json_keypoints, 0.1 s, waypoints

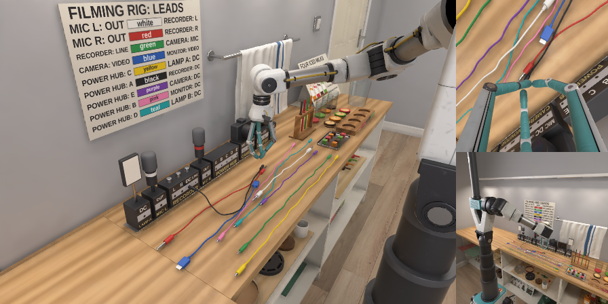R 545 -325 63, 0 1 -100, 97 25 0, 13, tips 0 -7 200, 6 4 199, -24 -7 203. Base. Camera 48 555 600, 52 -72 -46, -81 -59 0
{"arm": {"points": [545.5, -326.0, 183.0, 529.1, -329.3, 63.1, 561.0, -321.1, 63.0], "thumb": [0.0, -7.0, 199.7], "index": [5.6, 3.7, 199.2], "middle": [-23.9, -7.2, 202.8]}, "base": [0.0, 0.0, 0.000]}

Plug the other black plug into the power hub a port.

{"arm": {"points": [546.6, -330.0, 179.1, 531.1, -333.6, 59.0, 562.2, -325.6, 59.1], "thumb": [0.0, -7.1, 199.6], "index": [5.9, 3.2, 200.0], "middle": [-23.8, -7.3, 202.9]}, "base": [-0.6, -0.1, -0.001]}
